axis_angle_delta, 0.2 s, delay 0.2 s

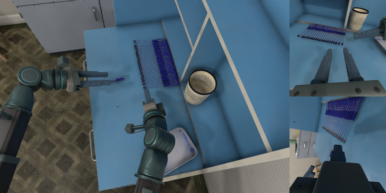R 772 143 67, 63 56 -53, -23 -52 -82, 0. L 724 289 98, 70 -59 -40, -56 -80 20, 30. Camera 495 -3 736, 36 20 -91, 56 -83 4

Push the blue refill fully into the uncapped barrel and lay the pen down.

done
